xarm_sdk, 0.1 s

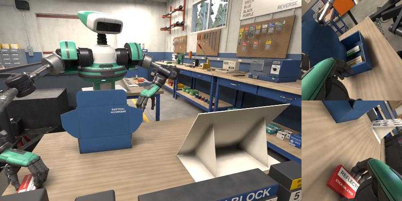R 559 -397 817, 26 -1 -97, 10 100 1, 50, tips 15 13 124, 21 78 125, 4 78 125, -13 74 122, -28 75 110. L 398 129 951, -1 0 -100, -2 100 0, 62, tips 15 -9 124, 21 -85 125, 4 -85 125, -13 -85 121, -27 -88 109. Base. Camera 1160 -249 1252, -85 45 -29, 47 88 0
right.set_servo_cartesian([558.8, -397.0, 817.4, 179.1, 14.9, 174.2])
right.set_gripper_position(442)
right.move_thumb(15.4, 13.0, 124.2)
right.move_index(21.3, 77.7, 125.2)
right.move_middle(3.7, 78.0, 124.9)
right.move_ring(-12.8, 73.9, 121.6)
right.move_little(-27.5, 74.6, 109.5)
left.set_servo_cartesian([398.1, 128.7, 951.1, -179.8, -0.3, -179.1])
left.set_gripper_position(545)
left.move_thumb(14.9, -8.7, 124.4)
left.move_index(21.1, -85.2, 125.3)
left.move_middle(4.5, -85.5, 125.0)
left.move_ring(-12.5, -85.3, 121.2)
left.move_little(-27.2, -87.8, 109.5)
base.move(0.0, 0.0, 0.0)

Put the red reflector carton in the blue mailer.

right.set_servo_cartesian([558.9, -397.2, 836.6, 179.2, 14.8, 174.2])
right.set_gripper_position(310)
right.move_thumb(15.5, 26.3, 122.3)
right.move_index(21.2, 69.9, 124.3)
right.move_middle(3.8, 73.4, 123.9)
right.move_ring(-12.6, 71.5, 121.4)
right.move_little(-27.5, 74.2, 109.5)
left.set_servo_cartesian([398.2, 128.6, 951.4, -179.8, -0.3, -179.1])
left.move_thumb(15.1, -8.7, 124.4)
left.move_index(21.0, -85.3, 125.3)
left.move_middle(4.5, -85.6, 125.1)
left.move_ring(-12.5, -85.1, 121.2)
left.move_little(-27.2, -87.7, 109.5)
